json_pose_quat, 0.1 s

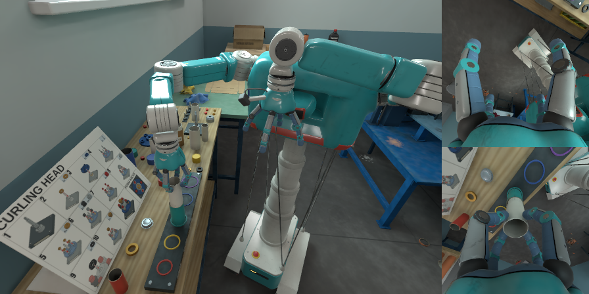R 554 -257 192, -1 1 -100, -31 95 2, 36, tips 0 -24 123, 25 0 123, 0 26 122, -25 0 123. L 418 -23 356, 0 0 -100, 0 -100 0, 126, tips 0 73 123, 73 0 123, 0 -73 123, -73 0 123. Base. Camera 930 87 663, -73 -37 -57, -46 89 2
{"right": {"position": [0.554, -0.257, 0.192], "rotation": [0.003, 0.158, -0.987, -0.008], "gripper": 0.036, "thumb": [0.000, -0.024, 0.123], "index": [0.025, 0.000, 0.123], "middle": [0.000, 0.026, 0.122], "ring": [-0.025, 0.000, 0.123]}, "left": {"position": [0.418, -0.023, 0.356], "rotation": [0.000, -1.000, 0.000, 0.001], "gripper": 0.126, "thumb": [0.000, 0.073, 0.123], "index": [0.073, 0.000, 0.123], "middle": [0.000, -0.073, 0.123], "ring": [-0.073, 0.000, 0.123]}, "base": [0.000, 0.000, 0.000]}

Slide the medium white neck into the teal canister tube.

{"right": {"position": [0.555, -0.257, 0.189], "gripper": 0.021, "thumb": [0.000, -0.017, 0.120], "index": [0.015, 0.000, 0.120], "middle": [0.000, 0.016, 0.119], "ring": [-0.015, 0.000, 0.119]}, "left": {"position": [0.418, -0.022, 0.356]}}
